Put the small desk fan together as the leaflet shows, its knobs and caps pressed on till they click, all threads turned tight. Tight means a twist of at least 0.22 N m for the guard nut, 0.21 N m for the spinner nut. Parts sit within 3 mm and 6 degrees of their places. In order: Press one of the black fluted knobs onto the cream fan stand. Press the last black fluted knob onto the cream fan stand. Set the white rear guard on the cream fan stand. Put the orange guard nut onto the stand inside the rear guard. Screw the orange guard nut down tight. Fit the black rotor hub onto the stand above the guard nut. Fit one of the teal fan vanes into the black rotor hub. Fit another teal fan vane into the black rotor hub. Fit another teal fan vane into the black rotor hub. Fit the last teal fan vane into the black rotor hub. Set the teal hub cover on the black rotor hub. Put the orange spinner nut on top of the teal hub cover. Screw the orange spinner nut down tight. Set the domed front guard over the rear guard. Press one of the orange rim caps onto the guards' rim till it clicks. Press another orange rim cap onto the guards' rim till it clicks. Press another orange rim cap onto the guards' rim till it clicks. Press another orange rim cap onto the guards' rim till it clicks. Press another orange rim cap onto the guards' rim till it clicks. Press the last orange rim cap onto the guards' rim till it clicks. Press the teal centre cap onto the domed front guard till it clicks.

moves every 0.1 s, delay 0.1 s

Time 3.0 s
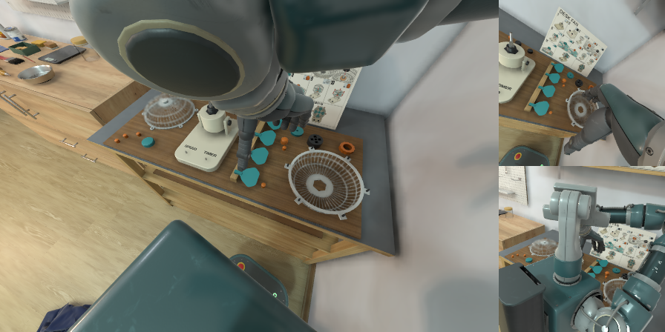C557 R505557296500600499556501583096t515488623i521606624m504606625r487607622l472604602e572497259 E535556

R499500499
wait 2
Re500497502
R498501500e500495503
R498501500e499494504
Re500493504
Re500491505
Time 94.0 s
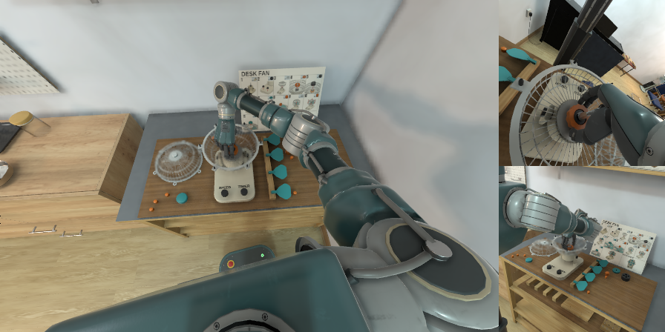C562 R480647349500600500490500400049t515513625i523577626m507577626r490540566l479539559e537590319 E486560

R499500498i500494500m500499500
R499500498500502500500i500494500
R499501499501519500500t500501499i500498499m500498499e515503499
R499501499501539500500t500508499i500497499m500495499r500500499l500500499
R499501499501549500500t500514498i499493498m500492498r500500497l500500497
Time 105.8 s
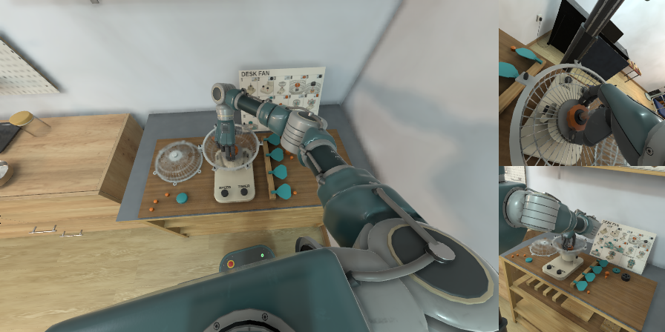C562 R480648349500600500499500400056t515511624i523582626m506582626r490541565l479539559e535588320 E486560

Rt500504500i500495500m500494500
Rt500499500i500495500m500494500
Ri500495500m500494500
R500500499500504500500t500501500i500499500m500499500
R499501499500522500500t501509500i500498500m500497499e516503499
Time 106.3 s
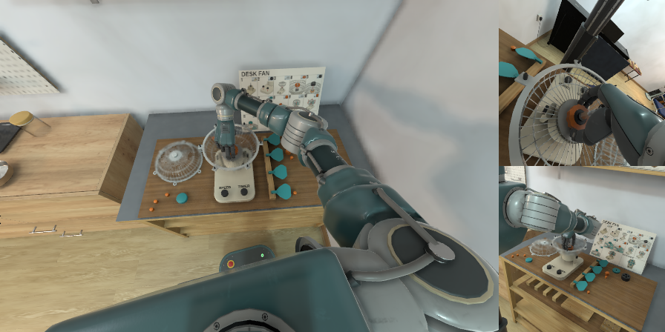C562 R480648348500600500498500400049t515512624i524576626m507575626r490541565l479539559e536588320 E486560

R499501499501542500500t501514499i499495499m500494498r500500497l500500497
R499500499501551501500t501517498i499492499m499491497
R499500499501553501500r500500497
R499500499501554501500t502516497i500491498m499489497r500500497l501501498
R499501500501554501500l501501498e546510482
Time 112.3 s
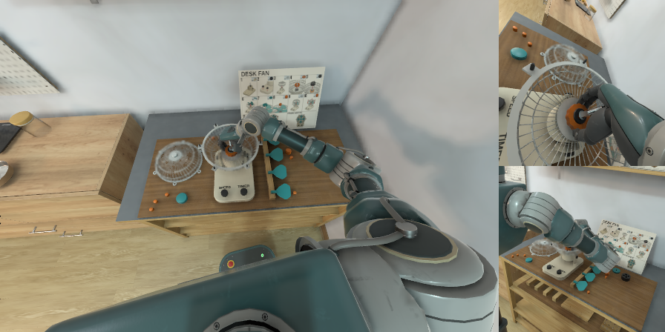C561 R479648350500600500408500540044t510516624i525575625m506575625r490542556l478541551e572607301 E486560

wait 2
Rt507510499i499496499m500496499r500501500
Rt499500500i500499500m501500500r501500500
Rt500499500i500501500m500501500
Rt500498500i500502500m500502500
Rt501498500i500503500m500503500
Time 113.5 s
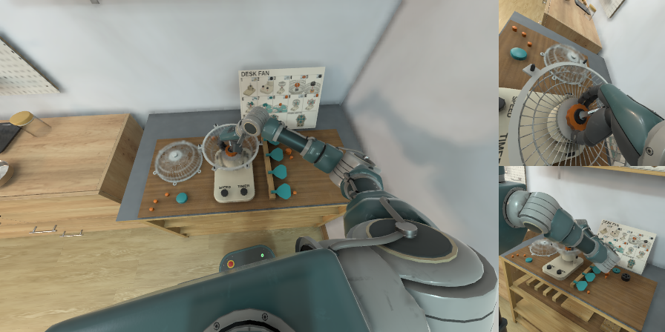C561 R479648350500600500409500541068t512506624i524589625m506588625r490540560l478541554e572607301 E486560

Rt502499500i500501500r500500502l500500503
Ri500497501r500500502l501500502
Ri500495501m500501501r500500502
Rm500499501r500500502
R499498499i500496500m500497501r500500502l500500501
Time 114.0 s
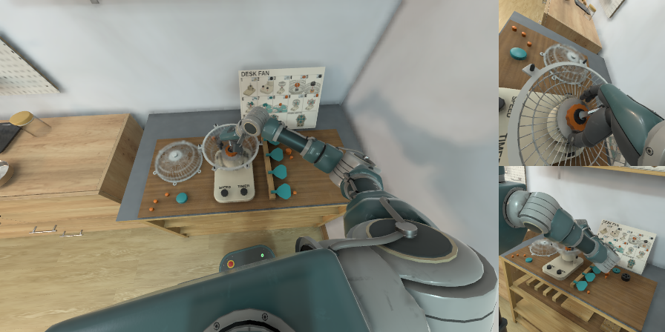C561 R479648350500600500409500541076t515503624i523592625m507597624r490540564l479539558e572607301 E486560

R500496499m500496501l500500501
R499493499i501500500m500495501
R499489499i500501500m500496500
R499483498i500501500m500497500
R499477498
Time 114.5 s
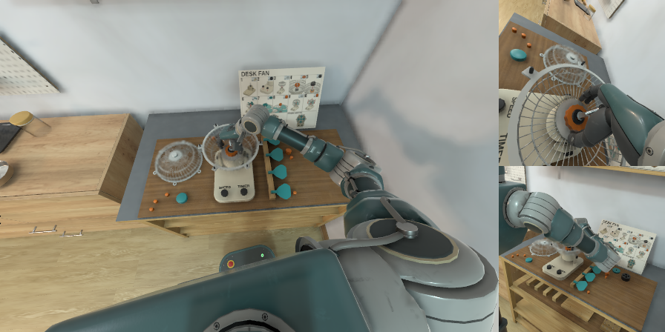C561 R479645350500600500409500541072t515503624i524590625m507592625r490540566l479539559e573605302 E486560

R500468499500501500500
R502457500
R513460504500505500500
R529475509500510500500
R542491513500514500500
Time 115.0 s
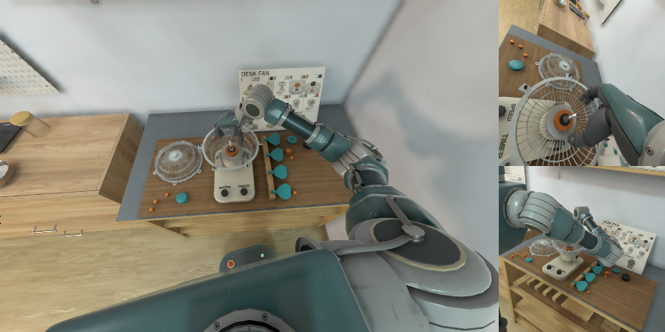C561 R483627351500600500411500545072t515503624i524590625m507590625r490540566l479539559e578599304 E486560

R548501515500515500500
R548508515500515500500
R547512515500516500500
R546516515500515500500
R545519514501515499500
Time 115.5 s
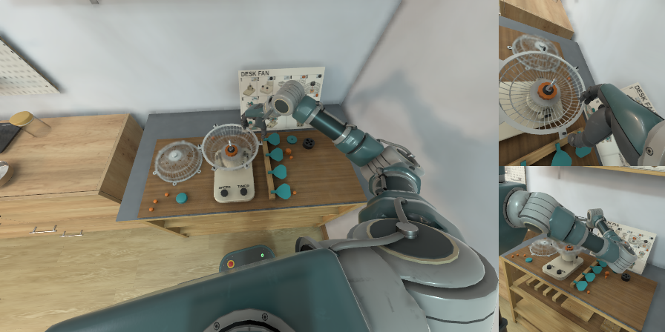C561 R508630360500600500427500569072t515503624i524590625m507590625r490540566l479539559e593595294 E486560

R544522514501515499500
R543524514500514500500
R543525514500514500500
R543525513501514500500
R543525513501514499500
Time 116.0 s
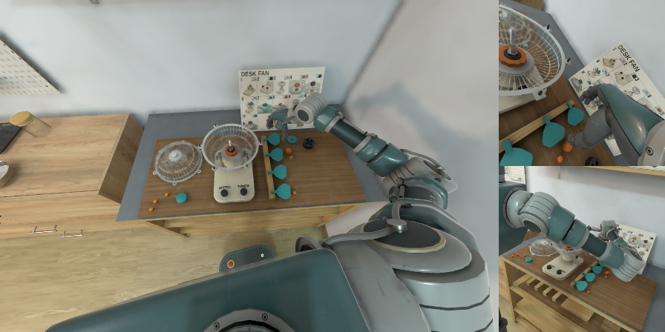C561 R532643369500600500448500586072t515503624i524590625m507590625r490540566l479539559e601594285 E486560

R543525513500514499500
R542524513500514500500
R543525513501514500500
R542525513501514499500
R541524513501513499500
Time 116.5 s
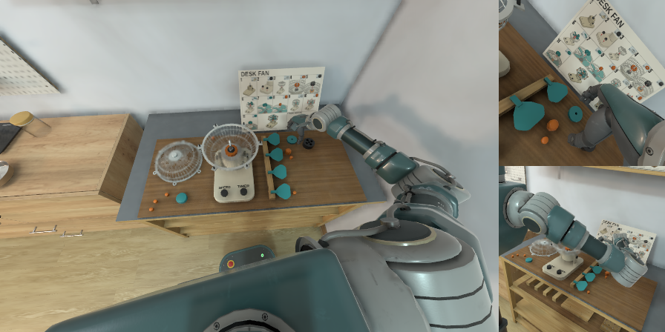C561 R558658378500600500475500597072t515503624i524590625m507590625r490540566l479539559e602595282 E486560

R537521512501512500500e497503502
R532519509500511500500
R523514507500508499500
R514509504501505499500
R508505502501503499500
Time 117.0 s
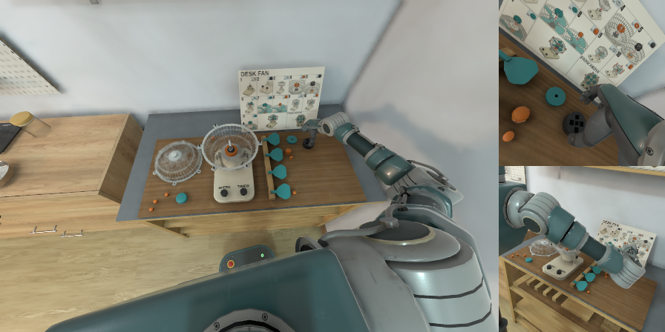C561 R572668383500600499491501600072t515503624i524590625m507590625r490540566l479539559e600597282 E486560

hold
hold
hold
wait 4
R499498498
hold
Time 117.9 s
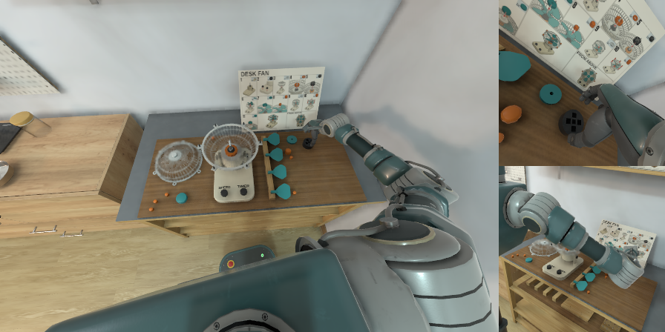C561 R574669383500600500493500600072t515503624i524590625m507590625r490540566l479539559e600598282 E486560

hold
hold
R502503496
R504508493
R504513493
R501515496
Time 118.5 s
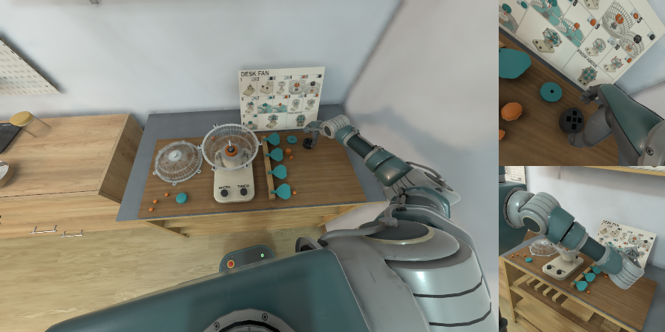C561 R575671382500600500493500600072t515503624i524590625m507590625r490540566l479539559e600598281 E486560

R499515498
R498514499
R500512499
R499508499
R499504498
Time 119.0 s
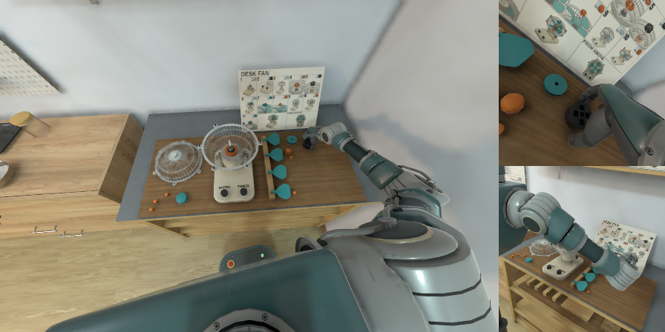C561 R576679381500600500493500600072t515503624i524590625m506590625r490540566l479539559e597602282 E486560

hold
R499501498
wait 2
R499499498t500504500i500497500m500497500
R499497498t500506500i500495500m500495500
Rt500506500i500495500
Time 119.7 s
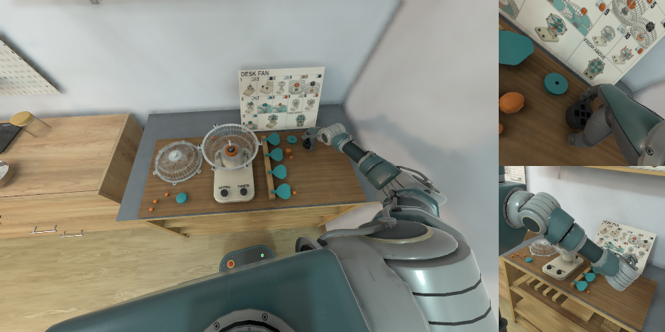C561 R575679382500600500493500600066t515506624i524588625m506588625r490540566l479539559e597602282 E486560

Rt500505500i500495500m500495500
R499498499t500505500i500495500m500495500
Rt500505500i500495500m500495500
Rt500504500i500495500m500495500
Rt500499500i500499500m500495500
Rt500507500i500497500m500497500
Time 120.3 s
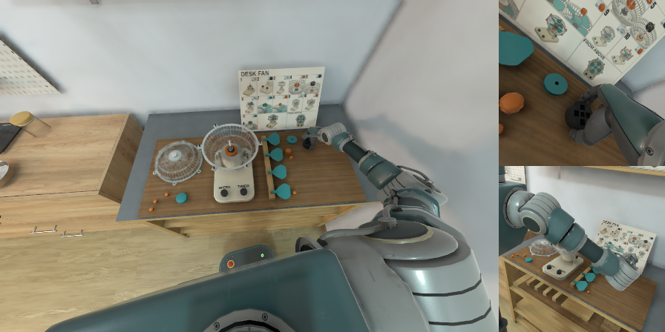C561 R576678382500600500493500600054t515511624i524581625m506580625r490540566l479539559e597601282 E486560

Rt501517498i499494499m500495498r500500497l500500498
Rt502524496i499490499m500492498l501500497
Rm500491498r500500497
Rt501522497i499487499m500488498r500500497l501501498
Rr500500497l501500498
R499496498t501521496l500500498
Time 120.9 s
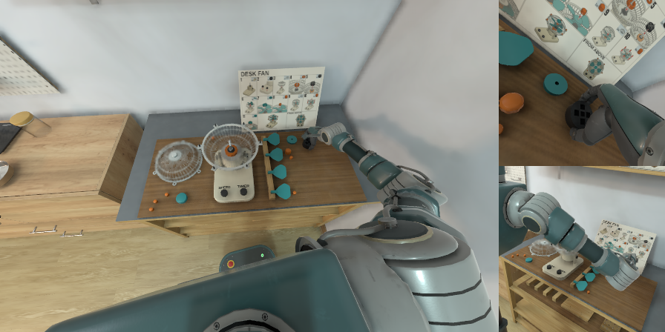C561 R575678382500600500493500600051t515514624i524580625m506580625r490540562l479540556e597601282 E486560

R498493498t501523496r500500497l500500498
R494485497500498500500
R488478495500496500500r500501497l500501498
R476471491500492500500
R465468488500488500500
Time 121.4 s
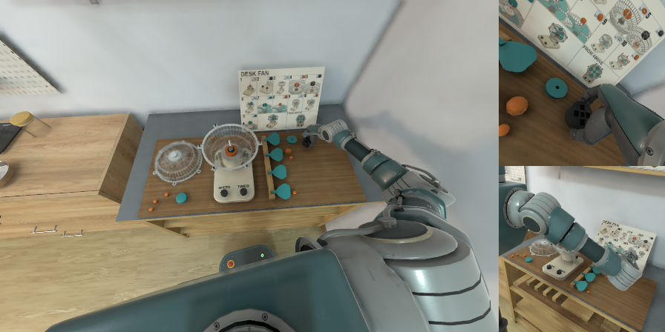C561 R572671380501600500489500599051t515514624i524580626m506580625r490540558l479540553e601598280 E486560

R459467486500486501500t502523496i499489498r500501499l500501498
R457468486499485501500
R457468486499485500500
R457468486500485500500r499502499
R457469485500485500500
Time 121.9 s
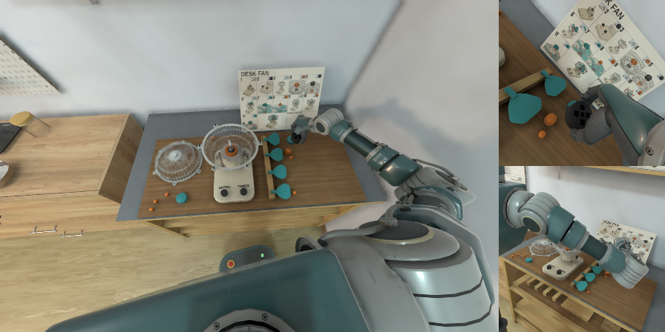C561 R550654373500600500463500593051t515514624i524580625m506580625r490541557l478542551e603593282 E486560

R457469486499485500500
R457469486499485500500
R457469486500485501500
R456471485500484501500
R454473485499484500500e486499519
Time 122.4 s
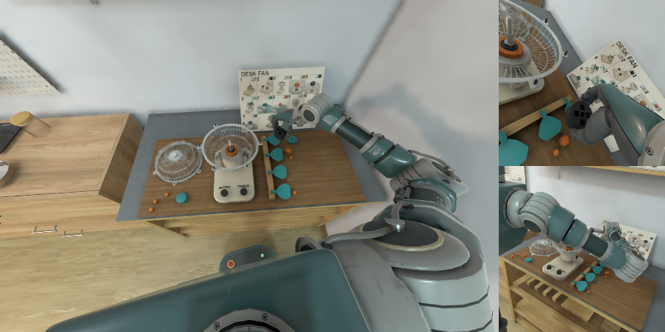C561 R528638366500600501438500579051t515514624i524580625m506580625r490543556l478542551e599593288 E486560

R452476484499483500500
R451479484500483500500
R451483483500483500500
R450485483500482500500
R450488484500482500500
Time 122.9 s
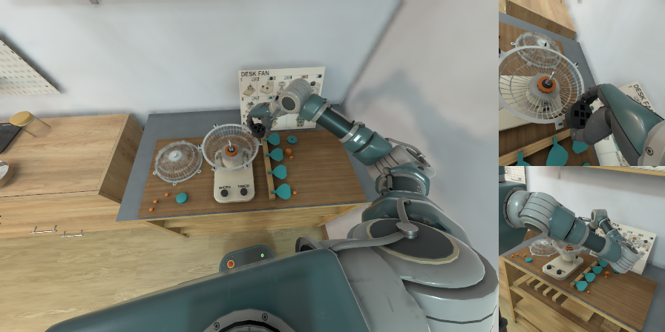C561 R503627358500600500417500555051t515514624i524580625m506580625r490543556l478542551e587595300 E486560

R451489484499483501500
R457491486499485501500
R465493488500488500500
R478498491501492500500
R488502494500496500500
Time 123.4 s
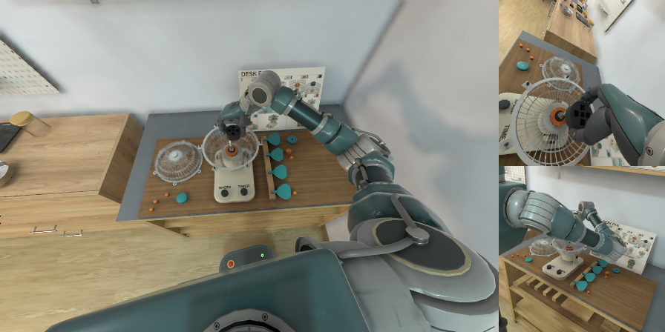C562 R481622350500600500405500530051t515514624i524580625m506580625r490543556l478542551e573597308 E486560

R495504497
R498504499
R499504499
R499503499
R499502499
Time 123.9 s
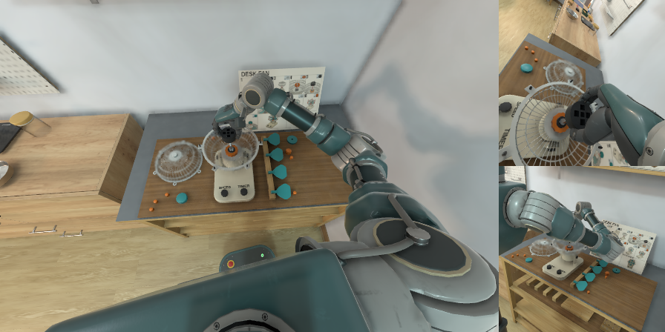C561 R479624350500600500404500528051t515514624i524580625m506580625r490543556l478542551e572598308 E486560

R499501498
hold
hold
hold
R500504498500499500500
R501507498500498500500
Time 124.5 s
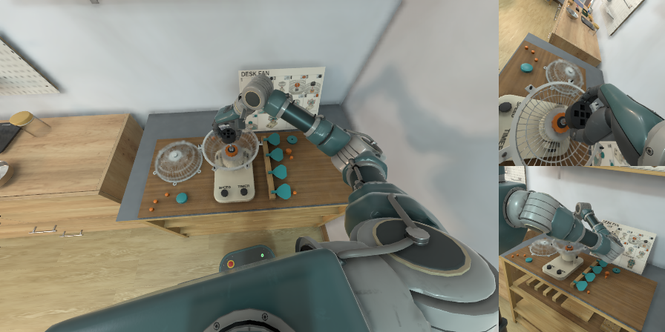C561 R479625350500600500404500528051t515514624i524580625m506580625r490543556l478542551e572598307 E486560

Rt503523496
R500501499
hold
hold
hold
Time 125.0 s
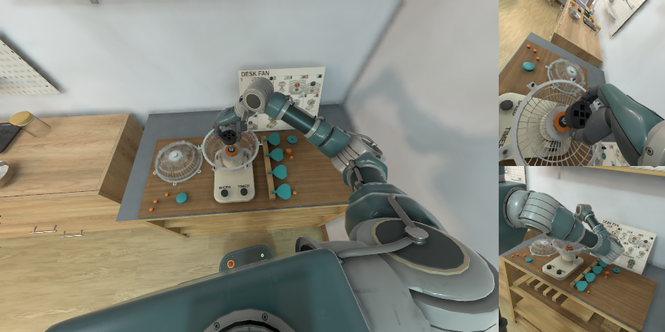C561 R480627350500600500404500527051t516514624i524580625m506579625r490543556l478542551e573599307 E486560

R499504499
R499508500
R499506499
hold
hold
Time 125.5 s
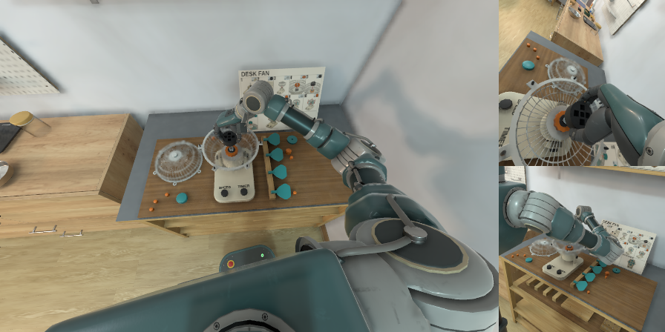C561 R479629350500600500404500527051t516514624i524580625m506579625r490543556l478542551e573599306 E486560

hold
hold
R499510499
R499519499
R500520498
R500514499
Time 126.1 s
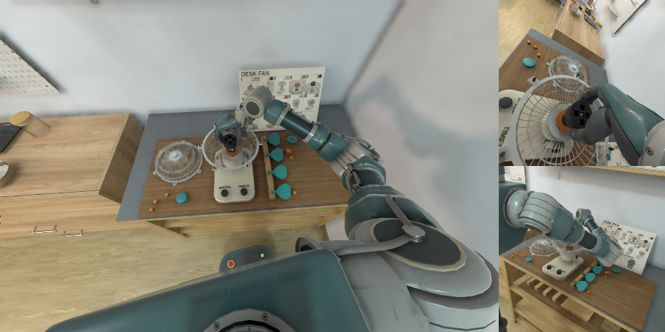C561 R480635350500600499404500527051t516514624i524580625m506579625r490543556l478542551e573602305 E486560

R499508499501500500500
Rt500523496i499489499
hold
hold
hold
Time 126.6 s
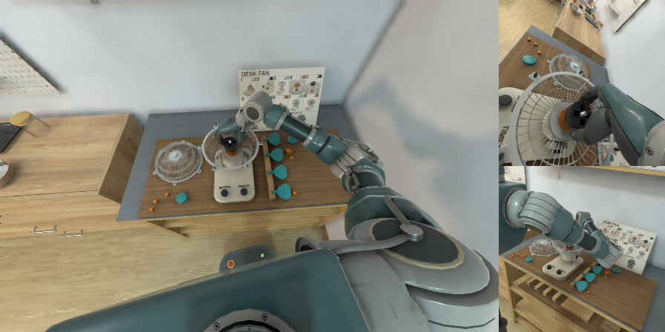C561 R479638350500600500404500527051t515514624i524580625m506579625r490543556l478542551e573602304 E486560

R500505499
R500511499
R499513499
R499511499
hold
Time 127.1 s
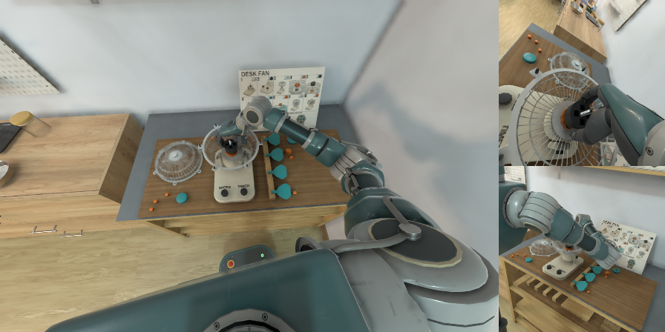C561 R479642350500600500404500527051t516514624i524580625m506579625r490543556l478542551e572604303 E486560

R500502499
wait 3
R500501499t500512499i499494500m500495499
R499500499t499500500i500499500m500499500
R499499499t500499500i500501500m500501500
Rt500499500i500502500m500502500
R500497499t500499500i500503500m500503500
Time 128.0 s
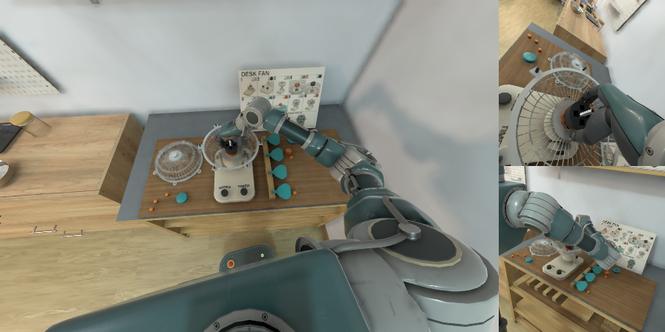C561 R479642350500600500404500527054t516511625i524581625m506580625r490543556l478542551e572604303 E486560

R500495499t500498500i500503500m500503500
R499491498t500493500i500507500m500507500r500500503l500499503
R499487498t500494500i500505500r500499504
R499483499t499496500r500498507l501498506
R499480499l501499503
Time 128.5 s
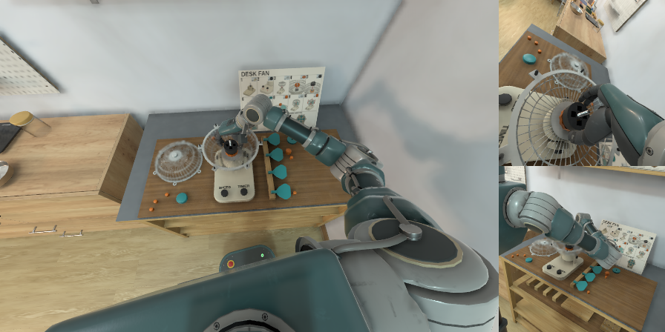C561 R480638350500600500404500527067t516505625i524588626m507588625r490542559l478541553e573602304 E486560

R499478498r500501504
R499478498r500500502l500500502
R499482499r500500502
R499488499r500499502
R499494499l500500502
